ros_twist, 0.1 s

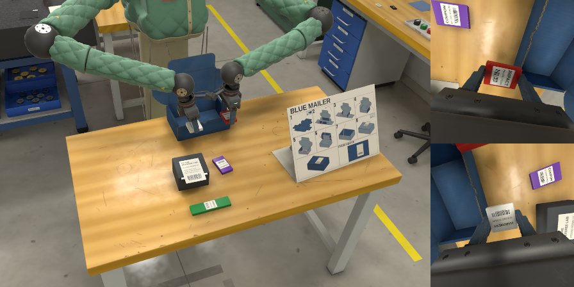R 708 -125 123, 0 21 -98, 100 0 0, 54. L 700 28 122, 0 -1 -100, -100 -1 0, 69. Base. Camera 1864 -550 1177, -67 30 -68, 38 92 4

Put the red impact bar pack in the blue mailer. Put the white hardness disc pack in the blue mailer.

right_twist: {linear: {x: -0.176, y: 0.001, z: -0.019}, angular: {x: 0.00, y: 0.00, z: 0.00}}
right_gripper: {position: 0.047}
left_twist: {linear: {x: 0.000, y: 0.000, z: 0.000}, angular: {x: 0.00, y: 0.00, z: 0.00}}
left_gripper: {position: 0.062}
cmd_vel: {linear: {x: 0.000, y: 0.000}, angular: {z: 0.00}}
